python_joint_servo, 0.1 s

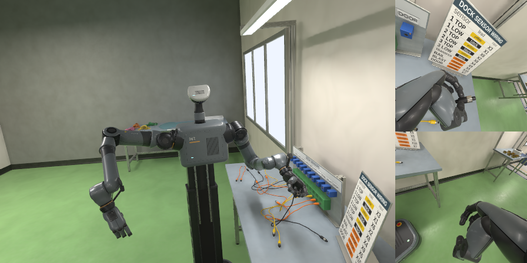R joints 15 106 -40 106 123 -47 -16, 424 -450 194, -38 17 -91, 89 34 -31, 12, tips 18 26 107, 26 66 109, 6 44 75, -13 40 67. L joints -25 26 7 137 21 -61 121, 488 356 259, 77 -54 -34, -28 -77 58, 1, tips 16 -33 108, 25 -56 109, 6 -44 64, -13 -42 57. Torso joints 812. Base. Camera 1470 -259 849, -96 16 -22, 18 98 -9
right.servo_j([0.263, 1.847, -0.692, 1.855, 2.151, -0.821, -0.279])
right.gripper.move(0.012)
right.move_thumb(0.018, 0.026, 0.107)
right.move_index(0.026, 0.066, 0.109)
right.move_middle(0.006, 0.044, 0.075)
right.move_ring(-0.013, 0.040, 0.067)
left.servo_j([-0.428, 0.457, 0.128, 2.398, 0.360, -1.061, 2.111])
left.gripper.move(0.001)
left.move_thumb(0.016, -0.033, 0.108)
left.move_index(0.025, -0.056, 0.109)
left.move_middle(0.006, -0.044, 0.064)
left.move_ring(-0.013, -0.042, 0.057)
torso.move(0.812)
base.move(0.000, 0.000, 0.000)

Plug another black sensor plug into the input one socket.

right.servo_j([0.262, 1.848, -0.692, 1.855, 2.151, -0.821, -0.278])
right.gripper.move(0.013)
right.move_index(0.026, 0.067, 0.109)
right.move_middle(0.006, 0.044, 0.074)
right.move_ring(-0.013, 0.040, 0.068)
left.servo_j([-0.402, 0.530, 0.296, 2.431, 0.706, -0.994, 2.005])
left.gripper.move(0.000)
left.move_thumb(0.019, -0.044, 0.102)
left.move_index(0.024, -0.044, 0.102)
left.move_ring(-0.013, -0.041, 0.057)
